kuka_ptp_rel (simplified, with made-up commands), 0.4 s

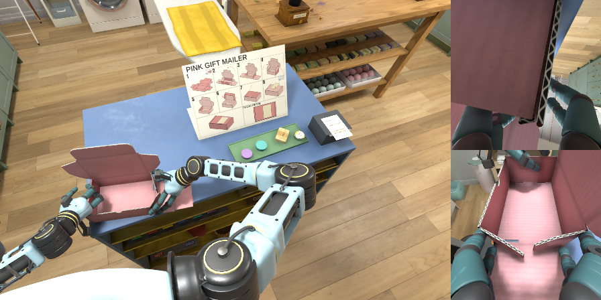R joints 59 56 -94 102 118 -33 19, 423 -85 828, 6 76 -65, 100 -8 0, 112, tips 18 -67 131, 19 83 121, -19 64 132, -19 -59 134. L joints 19 48 -62 123 -16 -57 -4, 478 122 860, 84 -17 -52, 7 98 -21, 32, tips 19 35 131, 19 -13 126, -19 -3 127, -19 44 132. Torso joints 710. Base. Camera 26 -212 1627, 53 -17 -83, -27 -96 2

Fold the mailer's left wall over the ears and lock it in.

L: PTP_REL {A1 1.17, A2 -1.69, A3 -1.20, A4 -0.64, A5 -0.57, A6 -3.50, A7 -3.31}
L: GRIP(31.0)
L: SET_middle({middle_x 0.0, middle_y 8.1, middle_z -1.6})
